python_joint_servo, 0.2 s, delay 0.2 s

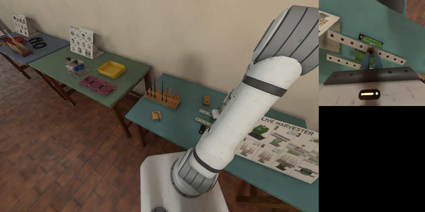R joints 45 21 135 0 23 144, 318 -257 165, 0 -1 -100, 15 99 -1, 13. Torso joints 543. Base. Camera -1 140 808, 61 -7 -79, -12 -99 0
arm.servo_j([0.780, 0.368, 2.364, -0.007, 0.400, 2.522])
arm.gripper.move(0.013)
torso.move(0.543)
base.move(0.000, 0.000, 0.000)

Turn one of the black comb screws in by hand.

arm.servo_j([0.824, 0.357, 2.389, -0.005, 0.388, 2.476])
arm.gripper.move(0.012)
